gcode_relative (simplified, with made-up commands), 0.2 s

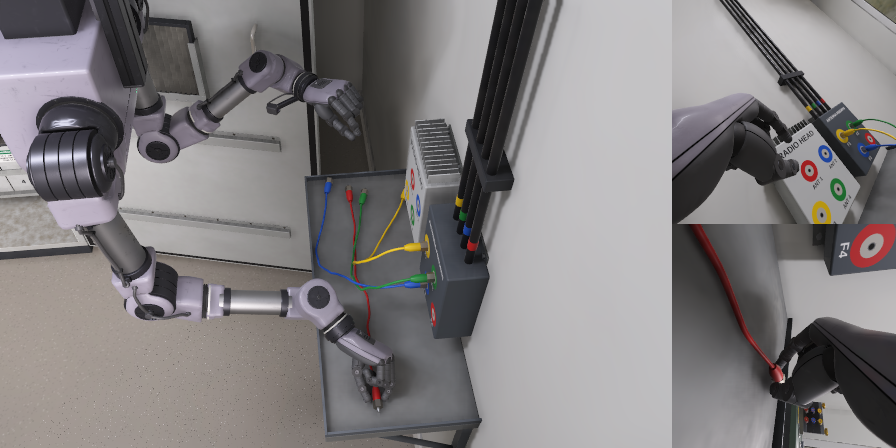R 488 -407 17, -1 -74 -67, 97 -16 17, 9, tips 15 29 125, 22 62 126, 5 43 74, -11 40 66, -27 38 59. L 491 60 276, 58 -60 -55, -34 43 -83, 13, tips 15 -27 125, 22 -66 125, 5 -44 74, -11 -40 66, -27 -37 60. Base. Camera 379 -912 1211, 4 62 -79, 100 -9 -1

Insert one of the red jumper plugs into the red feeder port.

T1 G91 G1 X-0.1 Y0.0 Z-2.9 A0.0 B0.0 C0.0 S2.9
T1 M100 (thumb) 0.2 2.6 -0.5
T1 M100 (index) 0.2 -3.3 0.1
T2 G91 G1 X0.0 Y0.0 Z0.0 A0.0 B0.0 C0.0 S13.0
